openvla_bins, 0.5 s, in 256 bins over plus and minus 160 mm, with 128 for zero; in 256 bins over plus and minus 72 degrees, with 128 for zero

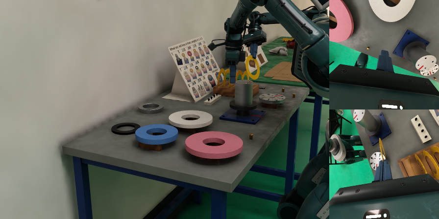R 430 -259 2042, -12 94 -32, -71 14 69, 0. L 266 -115 1643, 2 95 31, 28 -30 91, 0. Base. Camera 620, -3 -95 -31

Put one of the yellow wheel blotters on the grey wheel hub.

102 148 39 81 169 110 0 128 128 128 128 128 128 0 128 128 128
